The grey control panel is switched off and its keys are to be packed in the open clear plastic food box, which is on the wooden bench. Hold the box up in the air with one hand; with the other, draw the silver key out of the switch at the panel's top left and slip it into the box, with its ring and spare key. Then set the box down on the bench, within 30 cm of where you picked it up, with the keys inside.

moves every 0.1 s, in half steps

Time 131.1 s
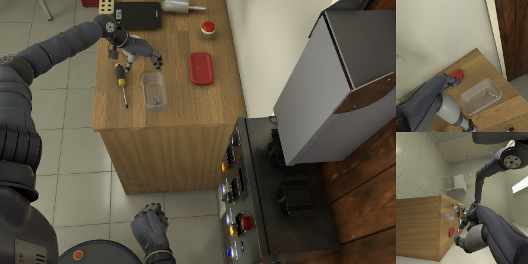C562 R489710295532572562422483561008t515530624i515564625m506544574r490540566l478539560e505670174 L465744438501600494402500482096t515512623i521394624m504394626r487393621l472395602e388685381

L490484497
hold
hold
hold
hold
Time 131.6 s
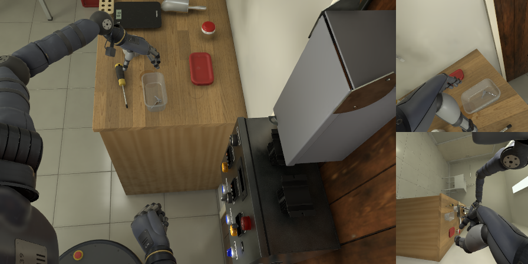C562 R489710295532572562422483561008t515530624i515564625m506544574r490540566l478539560e505670174 L464742438501600494402500482096t515512623i521394624m504394626r487393621l472395602e387684381

hold
hold
hold
hold
hold
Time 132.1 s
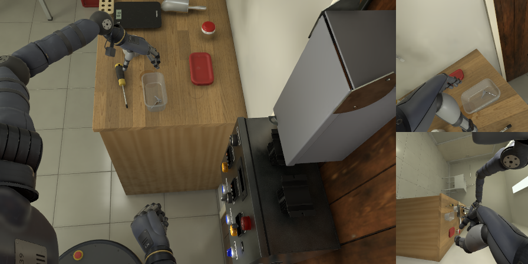C562 R489710295532572562422483561008t515530624i515564625m506544574r490540566l478539560e505670174 L464742437501600493402500483096t515512623i521394624m504394626r487393621l472395602e387684381

hold
hold
hold
hold
hold
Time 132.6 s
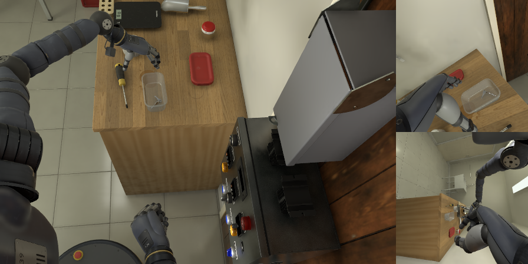C562 R489710295532572562422483561008t515530624i515564625m506544574r490540566l478539560e505670174 L464742438501600493402500483096t515512623i521394624m504394626r487393621l472395602e387684381

done
